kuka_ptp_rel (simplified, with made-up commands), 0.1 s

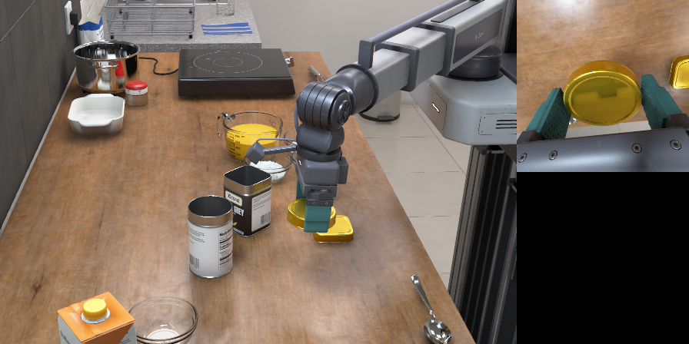R joints -50 125 125 -2 -88 50, 477 499 155, 5 1 -100, 0 -100 -1, 83. Torso joints 768. Camera 665 1523 738, -9 -89 -44, -100 9 2

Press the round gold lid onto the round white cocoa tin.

PTP_REL {A1 3.06, A2 5.5, A3 5.6, A4 -1.65, A5 1.75, A6 -3.04}
GRIP(72.9)
